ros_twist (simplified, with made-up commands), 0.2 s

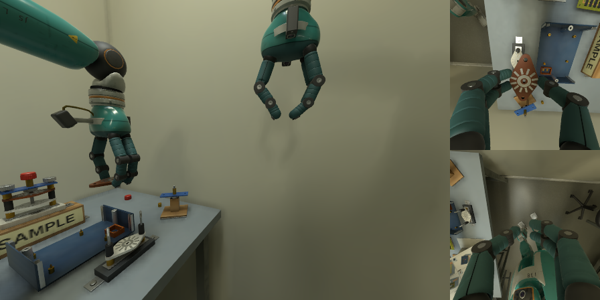R 423 -209 322, 0 0 -100, -55 -83 0, 14, tips 0 -16 146, 12 15 146, -12 15 147. L 571 110 188, 0 1 -100, 64 77 1, 41, tips 0 29 145, 12 -29 146, -12 -29 147. Base. Camera 197 -28 280, 95 -29 -11, -29 -96 0

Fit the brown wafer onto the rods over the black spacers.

right_twist: {linear: {x: 0.000, y: 0.000, z: 0.000}, angular: {x: 0.00, y: 0.00, z: 0.00}}
right_gripper: {position: 0.014}
right_thumb: {thumb_x: 0.000, thumb_y: 0.000, thumb_z: 0.000}
right_index: {index_x: 0.000, index_y: 0.000, index_z: 0.000}
right_middle: {middle_x: 0.000, middle_y: 0.000, middle_z: 0.000}
left_twist: {linear: {x: 0.000, y: 0.000, z: 0.000}, angular: {x: 0.00, y: 0.00, z: 0.00}}
left_gripper: {position: 0.026}
left_thumb: {thumb_x: 0.000, thumb_y: 0.000, thumb_z: 0.000}
left_index: {index_x: 0.000, index_y: 0.000, index_z: 0.000}
left_middle: {middle_x: 0.000, middle_y: 0.000, middle_z: 0.000}
cmd_vel: {linear: {x: 0.001, y: -0.084}, angular: {z: 0.01}}
